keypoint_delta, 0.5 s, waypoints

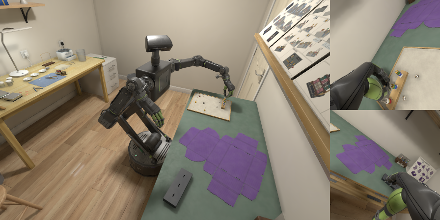R -31 584 682, 0 100 0, 89 0 -45, 96, tips 15 -12 123, 21 106 124, 4 106 125, -13 107 122, -28 104 102. L 595 729 1226, 0 100 1, -58 0 82, 7, tips 15 -35 124, 24 -58 125, 6 -57 126, -10 -42 57, -22 -41 52. Base. Camera 835, 4 60 80, 100 -6 0

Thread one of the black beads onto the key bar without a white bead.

R500500500 L500506500505500494497500506t500492497i499503499m500505498r500500500l500500500 B500500500
